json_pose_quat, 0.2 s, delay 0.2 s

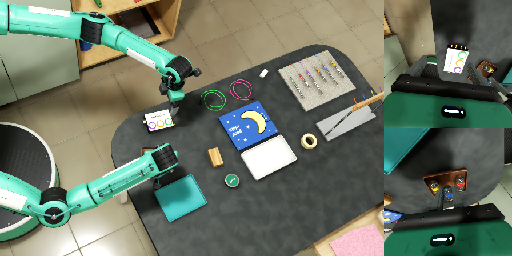R 744 -57 904, -6 36 -93, -99 -14 1, 20. L 757 154 964, -4 -2 -100, 39 -92 0, 100. Camera 666 -634 2340, 12 44 -89, 98 7 17
{"right": {"position": [0.744, -0.057, 0.904], "rotation": [0.117, -0.742, 0.645, 0.142], "gripper": 0.020}, "left": {"position": [0.757, 0.154, 0.964], "rotation": [0.003, 0.980, 0.199, -0.022], "gripper": 0.100}}

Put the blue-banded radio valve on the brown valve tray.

{"right": {"position": [0.744, -0.056, 0.878], "gripper": 0.000}, "left": {"rotation": [0.004, 0.980, 0.199, -0.023]}}
